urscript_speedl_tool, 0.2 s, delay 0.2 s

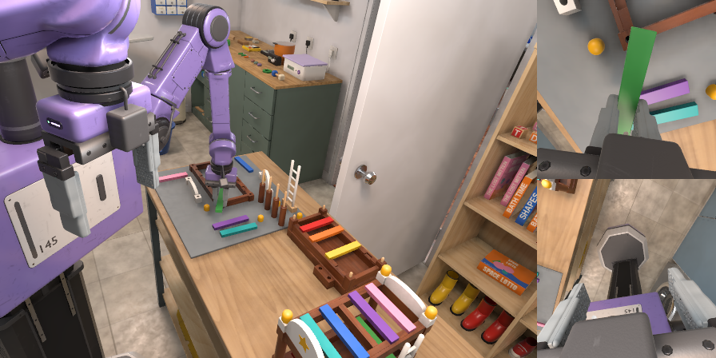R -150 249 324, 0 100 0, -43 0 -90, 94. L -91 703 937, -1 100 1, 100 1 -1, 21. Base. Camera 793, 5 54 84, 100 -10 0

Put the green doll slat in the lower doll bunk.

speedl(in_tool([0.000, 0.000, 0.000, 0.00, 0.00, 0.00]), a=5) # right
rq_move(0) # right
speedl(in_tool([-0.110, 0.211, -0.016, -0.02, 0.01, 0.48]), a=5) # left
rq_move(223) # left
set_base([0.000, 0.000, 0.00])
